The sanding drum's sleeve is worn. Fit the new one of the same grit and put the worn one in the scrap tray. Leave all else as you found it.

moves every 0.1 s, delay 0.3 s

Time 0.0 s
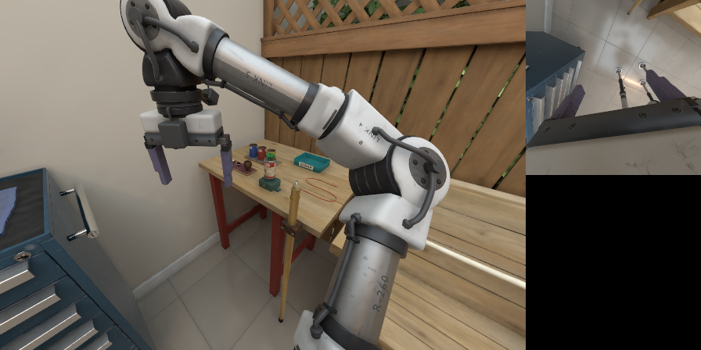C530 R470547320500600500600500492110e547532303

hold
R500498500
R500494500e500494500
R500488500e500487500
R500482500e501481500
R500477500e500478500
R500473500e498476500
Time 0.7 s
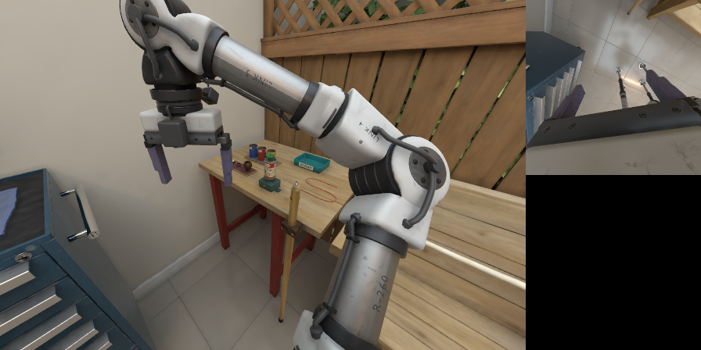C530 R470547320500600500600500492110e547533303

R500473500e498477500
R500477500e499478500
R500479500e500478500
R500479500e500478500
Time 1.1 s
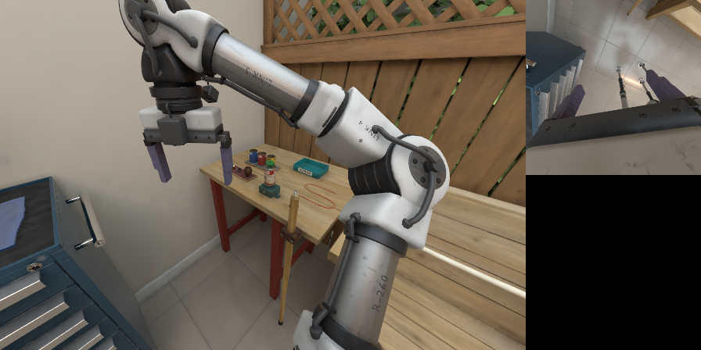C530 R470545320500600500600500492110e547533303

R500478500e500478500
R500478500e500478500
R500479500e500478500
R500479500e500479500
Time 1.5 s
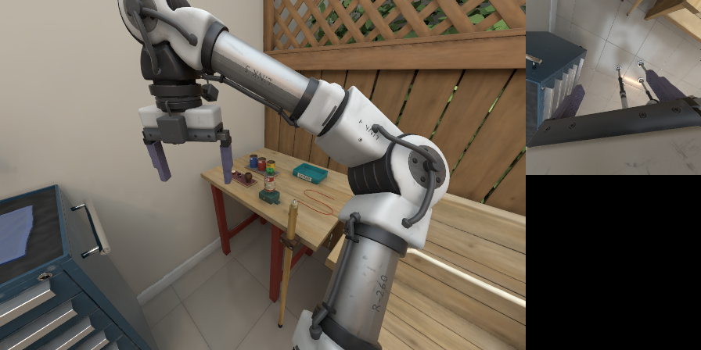C530 R470545320500600500600500492110e547532303

R500480500e500480500
R500481500e500480500
R500481500e500480500
R500480500e500480500
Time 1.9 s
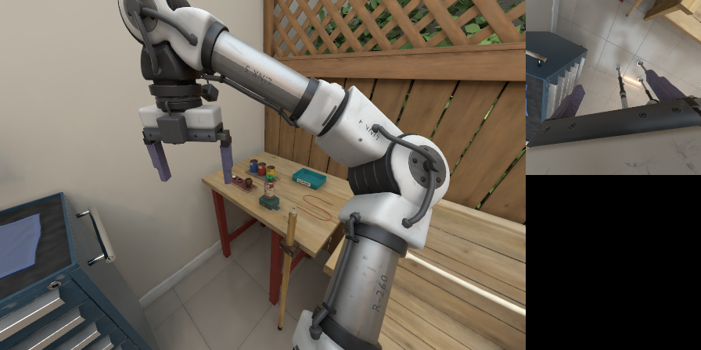C530 R470545320500600500600500492110e547532303

R500480500e500480500
R500482500e501480500
R500487500e502482501
R500493500e502490501
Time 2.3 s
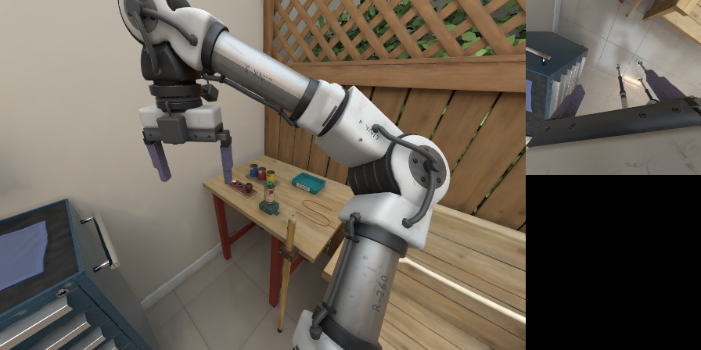C530 R470545320500600500600500492110e547532303

hold
hold
hold
hold
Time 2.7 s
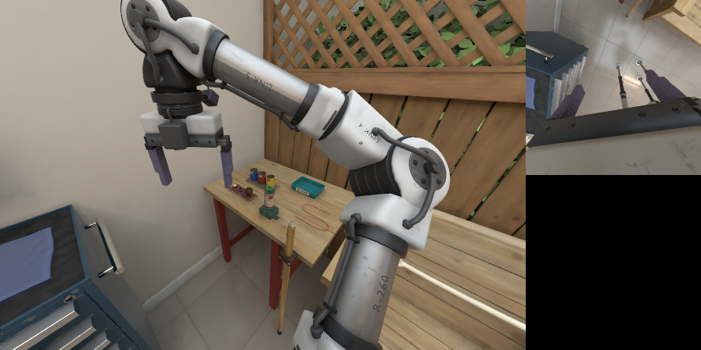C530 R470548320500600500600500492110e548532303

hold
R500499500 B502501499
B508504497
B518507494
B528511490
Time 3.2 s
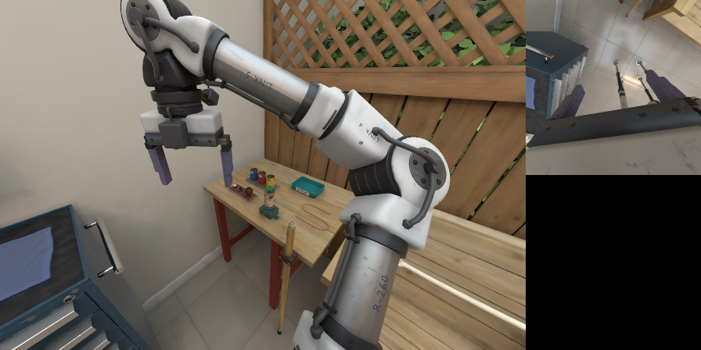C530 R470547320500600500600500492110e547532303

B537515486
B544519483
B551521481
B556523479
